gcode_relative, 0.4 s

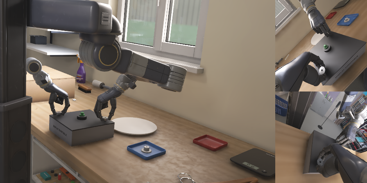R 427 -92 94, 0 0 -100, -60 80 0, 19, tips 15 29 124, 24 64 125, 6 63 125, -10 41 57, -22 41 52. L 374 114 92, 0 0 -100, -75 67 0, 19, tips 15 -29 124, 24 -63 126, 7 -63 125, -9 -41 57, -22 -41 52. Base. Camera -739 -601 523, 93 29 -23, 32 -94 9

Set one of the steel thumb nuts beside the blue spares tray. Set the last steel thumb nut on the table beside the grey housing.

T1 G91 G1 X0.4 Y0.0 Z3.3 A0.1 B0.1 C10.3 S4.0
T1 M100 (thumb) -0.3 1.9 -0.8
T1 M100 (ring) -0.4 1.4 -0.8
T1 M100 (little) -0.4 1.0 -1.0
T2 G91 G1 X1.0 Y-0.2 Z4.9 A-0.1 B-0.4 C10.2 S3.8
T2 M100 (ring) -0.3 -1.2 -0.8
T2 M100 (little) -0.4 -0.8 -1.1
